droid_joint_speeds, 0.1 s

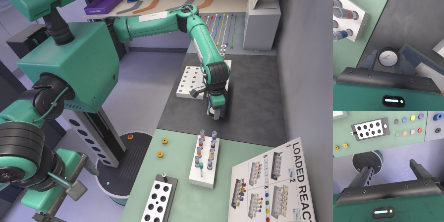R joints 11 94 17 119 -71 112 -147, 381 -480 321, 0 0 -100, 0 -100 0, 110. L joints 93 17 -100 83 -86 81 87, 633 24 99, 0 0 -100, -37 93 0, 58. Torso joints 636. Base. Camera 680 -546 748, -30 61 -74, 95 28 -15

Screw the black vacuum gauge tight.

[0.00, 0.00, 0.00, 0.00, 0.00, 0.00, 0.00, 0.00, 0.00, 0.00, 0.00, -0.01, 0.00, 0.00, 0.01, 0.47, 0.000, 0.000, 0.000, 0.00]
